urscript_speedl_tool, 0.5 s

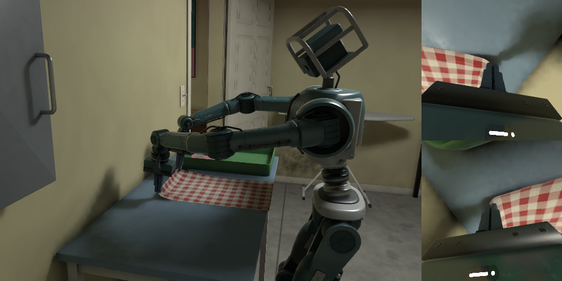R -134 523 1531, -14 99 -9, 97 12 -23, 2. L -190 521 1282, -8 99 13, -97 -11 23, 3. Base. Camera 561, 0 25 97, 100 -2 0

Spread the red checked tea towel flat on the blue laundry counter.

speedl(in_tool([0.005, -0.058, 0.042, 0.09, 0.01, -0.02]), a=5) # right
rq_move(199) # right
speedl(in_tool([0.004, 0.056, 0.042, -0.10, 0.01, 0.00]), a=5) # left
rq_move(199) # left
set_base([0.000, 0.000, 0.000])
